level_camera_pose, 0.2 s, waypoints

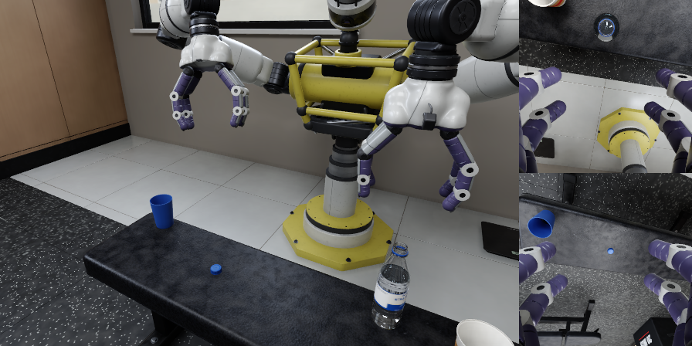R -143 264 927, 6 96 -27, 97 -12 -21, 140, tips 29 -87 235, 29 78 235, -29 78 235, -29 -78 235. L 322 331 618, 1 100 0, -93 1 36, 142, tips 29 88 235, 29 -79 235, -29 -79 235, -29 79 235. Camera 1070, 0 43 90, 100 1 0
R464566482506596473597488479140t500500500i500500500m500500500r500500500 L581583404501600500407501536142t500500500i500500500m500500500r500500500

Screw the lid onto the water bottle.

R464566482510593464598484488121t500509500i500488500m500488500r500512500 L569586407500600500406500535124t500491500i500512500m500512500r500489500
